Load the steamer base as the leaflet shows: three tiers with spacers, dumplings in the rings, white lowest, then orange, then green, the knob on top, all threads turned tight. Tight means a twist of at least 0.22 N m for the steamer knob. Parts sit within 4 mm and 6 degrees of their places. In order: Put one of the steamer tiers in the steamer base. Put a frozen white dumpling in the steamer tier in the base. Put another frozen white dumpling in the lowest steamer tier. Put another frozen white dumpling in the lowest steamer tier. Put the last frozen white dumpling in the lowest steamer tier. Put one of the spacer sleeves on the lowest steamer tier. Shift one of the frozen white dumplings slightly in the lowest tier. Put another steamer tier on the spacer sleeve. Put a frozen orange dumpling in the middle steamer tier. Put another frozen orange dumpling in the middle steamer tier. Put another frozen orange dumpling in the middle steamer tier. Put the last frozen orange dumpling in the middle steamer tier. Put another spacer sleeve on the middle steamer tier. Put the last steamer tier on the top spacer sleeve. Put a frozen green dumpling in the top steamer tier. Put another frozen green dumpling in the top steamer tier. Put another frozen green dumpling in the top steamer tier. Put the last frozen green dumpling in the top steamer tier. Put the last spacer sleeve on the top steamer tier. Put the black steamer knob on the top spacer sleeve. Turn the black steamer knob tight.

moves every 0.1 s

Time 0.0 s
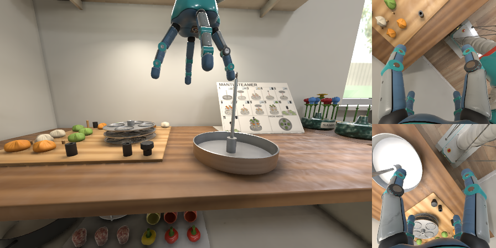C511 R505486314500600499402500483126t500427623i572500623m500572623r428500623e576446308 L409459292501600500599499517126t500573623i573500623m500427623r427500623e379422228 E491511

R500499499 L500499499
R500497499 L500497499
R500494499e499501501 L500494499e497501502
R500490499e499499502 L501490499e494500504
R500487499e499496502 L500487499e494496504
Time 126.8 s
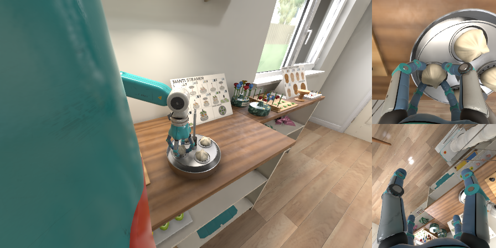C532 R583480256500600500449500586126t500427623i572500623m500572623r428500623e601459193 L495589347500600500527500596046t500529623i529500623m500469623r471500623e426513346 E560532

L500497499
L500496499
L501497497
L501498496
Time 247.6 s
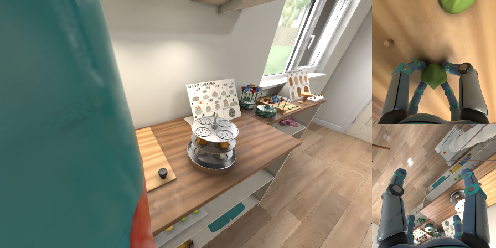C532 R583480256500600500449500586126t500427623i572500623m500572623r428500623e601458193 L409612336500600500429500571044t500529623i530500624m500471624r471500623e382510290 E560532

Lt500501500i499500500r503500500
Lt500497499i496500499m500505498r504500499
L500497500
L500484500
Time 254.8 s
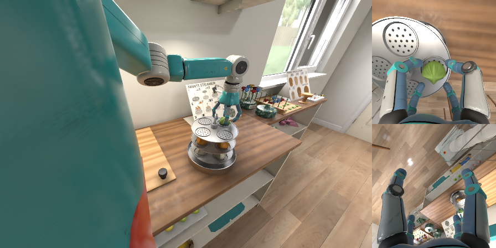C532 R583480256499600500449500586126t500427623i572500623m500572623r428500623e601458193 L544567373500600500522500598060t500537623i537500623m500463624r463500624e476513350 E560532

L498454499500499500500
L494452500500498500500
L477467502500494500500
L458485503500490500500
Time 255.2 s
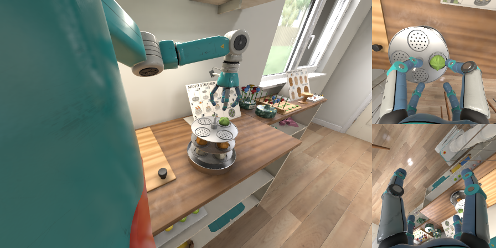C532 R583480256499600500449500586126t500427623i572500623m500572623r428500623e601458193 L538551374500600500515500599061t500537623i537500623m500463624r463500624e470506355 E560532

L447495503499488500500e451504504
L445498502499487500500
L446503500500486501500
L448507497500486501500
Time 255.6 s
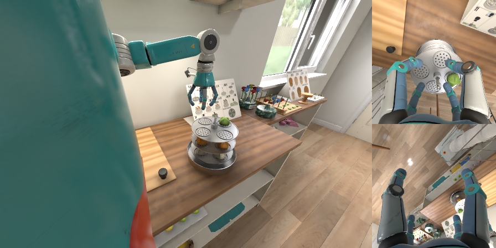C532 R583480256499600500449500586126t500427623i572500623m500572623r428500623e601458193 L515552375500600500495500600061t500537623i537500623m500463624r463500624e448507355 E560532

L449511495500487500500
L449515493500487500500
L450516492499487500500e453500484
L450516491499487500500e453500481
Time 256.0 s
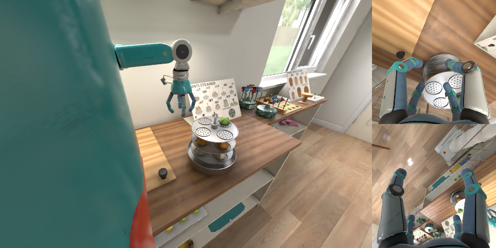C532 R583480256499600500449500586126t500427623i572500623m500572623r428500623e601458193 L493558371500600500475500597061t500537623i537500623m500463624r463500624e427506350 E560532

L450517491500487500500e455497479
L450517490500487500500e457496476
L449516490500487500500
L450516490500487500500
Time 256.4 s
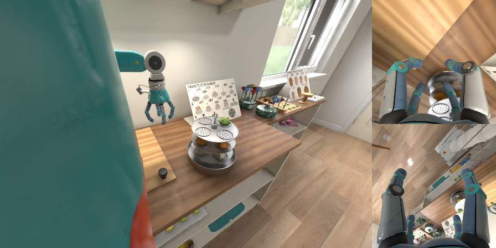C532 R583480256499600500449500586126t500427623i572500623m500572623r428500623e601458193 L472566367500600500457500590061t500537623i537500623m500463624r463500624e408504340 E560532

L451517490500487500500
L450517490500487501500
L450517489500487501500
L451516489500487500500
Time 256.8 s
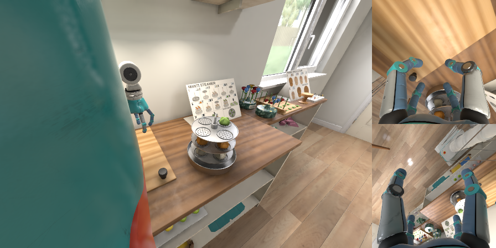C532 R583480256499600500449500586126t500427623i572500623m500572623r428500623e601458193 L450573363500600500440500580061t500537623i537500623m500463624r463500624e393503326 E560532

L451516489500487500500
L451516489500487500500
L451517488500487500500
L451517488500487500500
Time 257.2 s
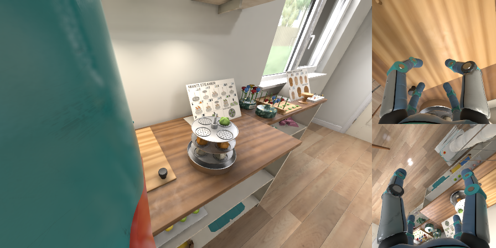C532 R583480256499600500449500586126t500427623i572500623m500572623r428500623e601458193 L429581358500600500425500566061t500537623i537500623m500463624r463500624e384501310 E560532

L451516487500487500500
L452516487500487500500
L452517487500487500500
L452517488500487500500
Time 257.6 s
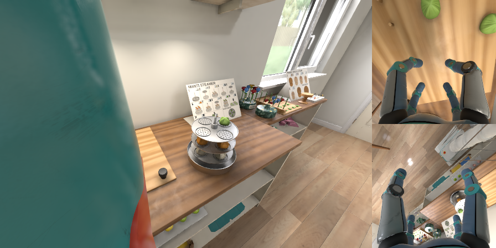C532 R583480256500600500449500586126t500427623i572500623m500572623r428500623e601458194 L408588352501600499414501551061t500537623i537500623m500463624r463500624e379501297 E560532

L452516487500487501500
L452516487500487501500
L454516487500487500500
L458515488500488500500
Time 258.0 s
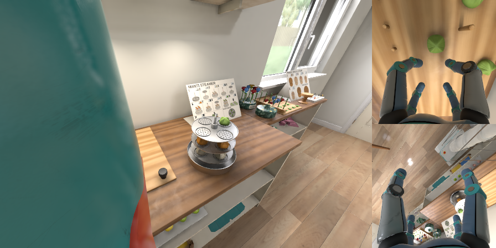C532 R583480256500600500449500586126t500427623i572500623m500572623r428500623e601458194 L387596347501600499405501533061t500537623i537500623m500463624r463500624e378502288 E560532

L467511490500491500500
L477507494500494500500
L487503497500497501500
L495501499
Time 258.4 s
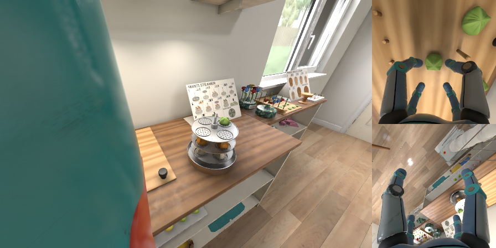C532 R583480256500600500449500586126t500427623i572500623m500572623r428500623e601458194 L379599344500600499403500525061t500537623i537500623m500463624r463500624e379503286 E560532

hold
L500499500500499500500
hold
hold
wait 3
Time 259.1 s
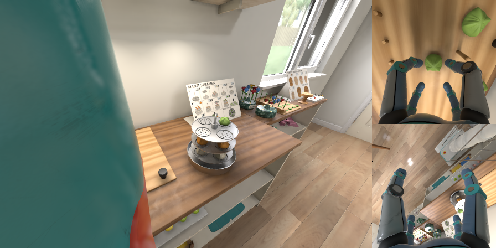C532 R583480256500600500449500586126t500427623i572500623m500572623r428500623e601458193 L379599344500600499403500524061t500537623i537500623m500463624r463500624e379503286 E560532

L501499500
hold
hold
hold
L499510499t500501499i501500500m500499499r499500499
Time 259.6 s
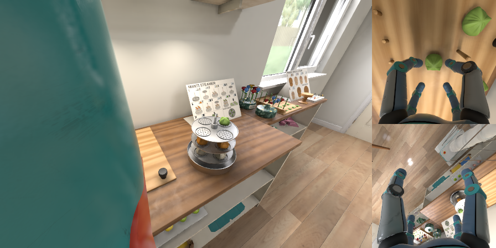C532 R583480256500600500449500586126t500427623i572500623m500572623r428500623e601458194 L379599344500600499403500524061t500537623i537500623m500463624r463500624e379503286 E560532

L498520498501500500500
L498522499t500501500r499500500
L498520499m500499500r499500500
L499518499
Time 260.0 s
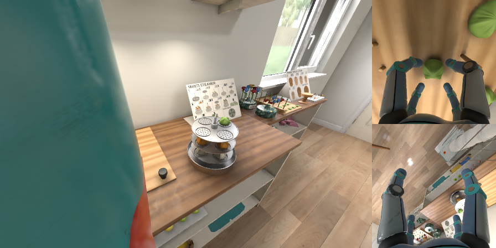C532 R583480256500600500449500586126t500427623i572500623m500572623r428500623e601458193 L378608344500600500403500524062t500538623i538500623m500462623r462500623e382509287 E560532

L500515500
L500507500
hold
hold
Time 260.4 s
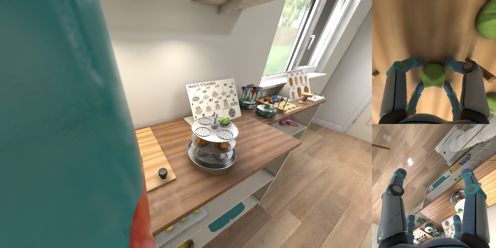C532 R583480256500600500449500586126t500427623i572500623m500572623r428500623e601458193 L378612344500600500403500524063t500538623i538500623m500462623r462500623e383512288 E560532

L500499500
Lt500496500i496500500m500504500r504500500
Lt500495500m500505500r505500500
Lt500495500i495500500
Lt500495500i495500500m500505500r505500500
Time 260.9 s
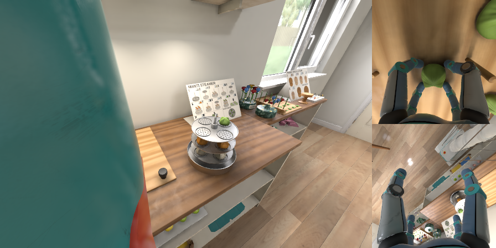C532 R583480256500600500449500586126t500427623i572500623m500572623r428500623e601458193 L378612344500600500403500524055t500534623i535500623m500466623r465500623e383512288 E560532

Lt500495500i495500500m500505500r505500500
Lt500495500i496500500m500505500r505500500
Lt500495500i496500500m500505500r505500500
Lt500499500i495500500m500502500r505500500
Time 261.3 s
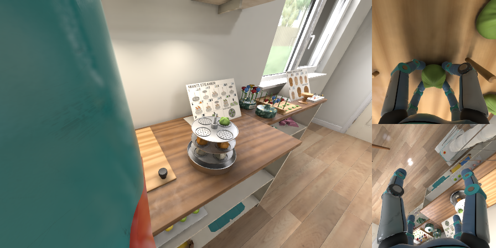C532 R583480256500600500449500586126t500427623i572500623m500572623r428500623e601458194 L378612344500600500403500524046t500529624i531500623m500470623r471500623e383512288 E560532

Li501500500m500499500r502500500
Lt500496499i497500499m500504499r503500499
L500497500
L500483500t500496499i496500499
L502468501
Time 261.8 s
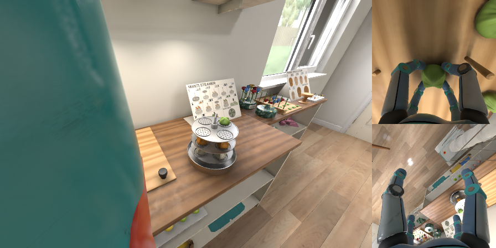C532 R583480256500600500449500586126t500427623i572500623m500572623r428500623e601458193 L378610344500600500403500524045t500528623i530500623m500470623r471500623e382510288 E560532

L513463505
L526465510e493484499
L538472515
L545480518
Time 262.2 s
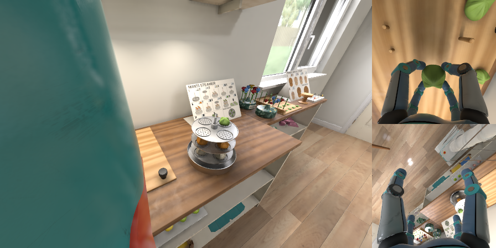C532 R583480256500600500449500586126t500427623i572500623m500572623r428500623e601458194 L389596348500600500403500524044t500528623i530500623m500471623r471500623e379503288 E560532

L547484519
L547484519
L548484518
L548484518500499500500
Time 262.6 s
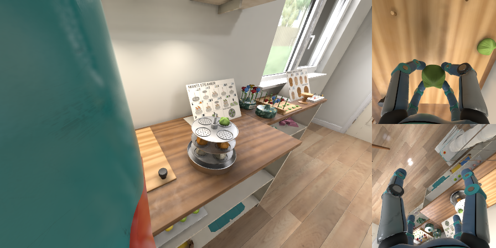C532 R583480256500600500449500586126t500427623i572500623m500572623r428500623e601458193 L409589356500600500403500524044t500528623i530500623m500471623r471500623e381505297 E560532

L547484518
L548484518
L548484517
L547484517
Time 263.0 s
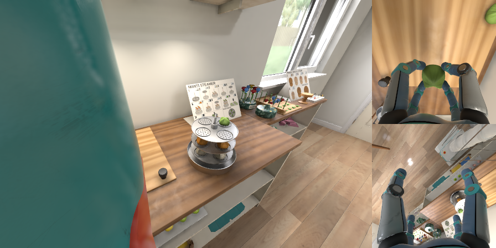C532 R583480256500600500449500586126t500427623i572500623m500572623r428500623e601458193 L430583364500600500403500523044t500528623i530500623m500471623r471500623e387509309 E560532

L548483517
L548484516500499499500
L548484516
L547484516
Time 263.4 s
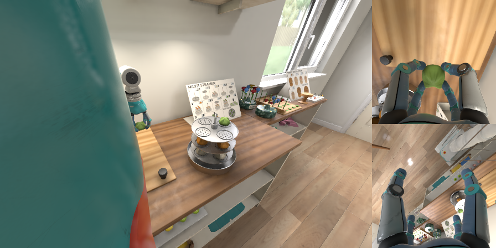C532 R583480256500600500449500586126t500427623i572500623m500572623r428500623e601458193 L451576372500600500403500523043t500528623i530500623m500471623r471500623e398513323 E560532

L548483516
L548484516
L549484515
L548484514501499500500
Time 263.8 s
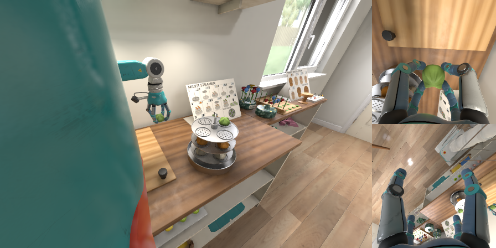C532 R583480256500600500449500586126t500427623i572500623m500572623r428500623e601458193 L472570379500600500403500523043t500528623i530500623m500471623r471500623e413515337 E560532

L548483514
L548483514
L549484513
L549485511
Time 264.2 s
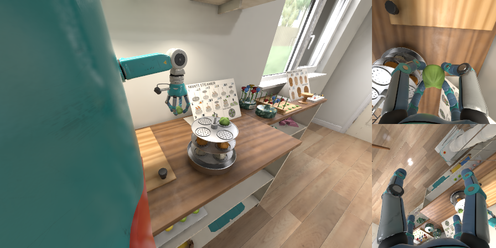C532 R583480256500600500449500586126t500427623i572500623m500572623r428500623e601458193 L494563385500600500402500522043t500528623i530500623m500471623r471500623e432516347 E560532

L550488505
L550491498
L549496490
L543499486
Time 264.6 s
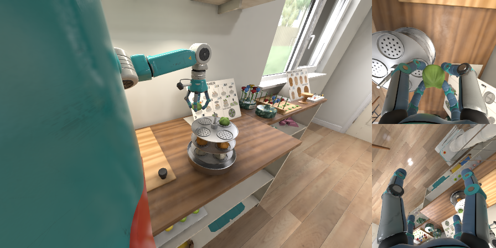C532 R583480256500600500449500586126t500427623i572500623m500572623r428500623e601458193 L516560385500600500402500522043t500528623i530500623m500471623r471500623e452516351 E560532

L532501486
L521501489
L511500493
L504499496
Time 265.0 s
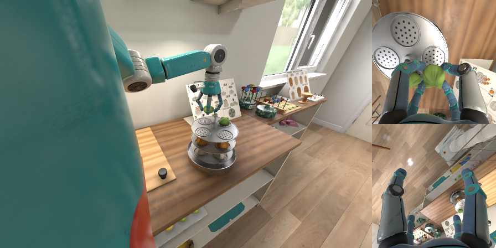C532 R583480256500600500449500586126t500427623i572500623m500572623r428500623e601458193 L526561380500600500402500522043t500528623i530500623m500471623r471500623e461517350 E560532

L500499498
hold
hold
hold
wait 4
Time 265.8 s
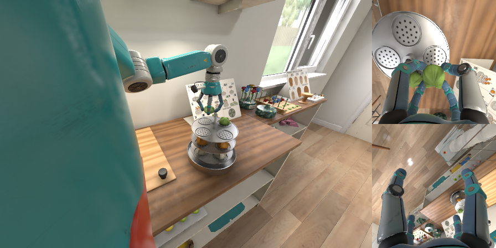C532 R583480256500600500449500586126t500427623i572500623m500572623r428500623e601458193 L527561380500600500402500522043t500528623i530500623m500471623r471500623e461517350 E560532

hold
hold
L498498499
hold
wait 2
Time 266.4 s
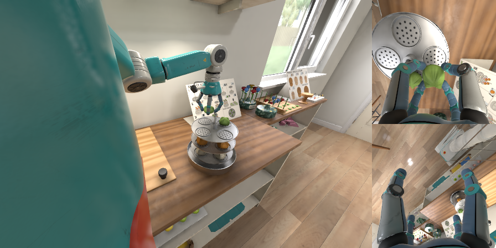C532 R583480256500600500449500586126t500427623i572500623m500572623r428500623e601458193 L526561380500600500402500522043t500528623i530500623m500471623r471500623e461517350 E560532

L493511497500499500500
L488523496e490513492
L489524496
L494519498
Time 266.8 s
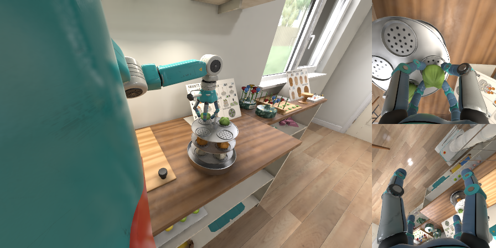C532 R583480256500600500449500586126t500427623i572500623m500572623r428500623e601458193 L523570379500600500402500521043t500528623i530500623m500471623r471500623e458521348 E560532

L498510499
L500502499
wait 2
Lt500499499m501502499
Lt500499500i499500500m500501500r501500500
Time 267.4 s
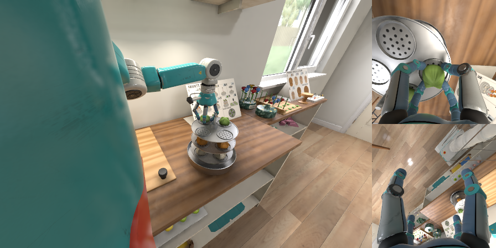C532 R583480256500600500449500586126t500427623i572500623m500572623r428500623e601458193 L523571379500600500402500521043t500528623i530500623m500471623r471500623e457522347 E560532

Lt500501500i501500500m500499500r499500500
Lt500502500i502500500m500497500r498500500
Lt500504500i504500500m500496500r496500500
Lt500505500i505500500m500495500r495500500
Lt500507500i506500500m500494500r493500500
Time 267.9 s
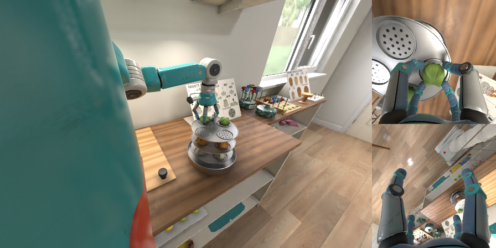C532 R583480256500600500449500586126t500427623i572500623m500572623r428500623e601458193 L523571379500600500402500521050t500532623i533500623m500468623r468500623e457522347 E560532

Li504500500
hold
hold
L499496500
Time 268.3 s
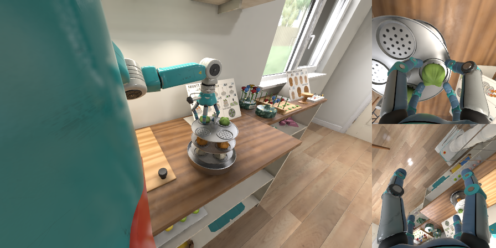C532 R583480256500600500449500586126t500427623i572500623m500572623r428500623e601458193 L523571379500600500402500521060t500537623i537500623m500463623r463500623e457522347 E560532

L499483500
L497469501500499500500
L485468510501496500500
L471476520501492501500
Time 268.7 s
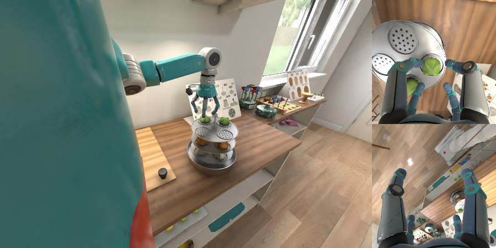C532 R583480256499600500449500586126t500427623i572500623m500572623r428500623e601458193 L520562380500600501402500519060t500537623i537500623m500463623r463500623e455518349 E560532

L460489524501490501500
L453499523501489500500
L450507514502488499500
L448512506502488500500e457505487
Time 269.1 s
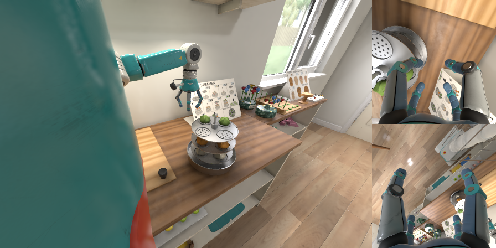C532 R583480256499600500449500586126t500427623i572500623m500572623r428500623e601458193 L501561389500600503400500502060t500537623i537500623m500463623r463500623e441516349 E560532

L447515501502489500500
L448515499502489500500
L449515498502489500500
L448515498502488500500
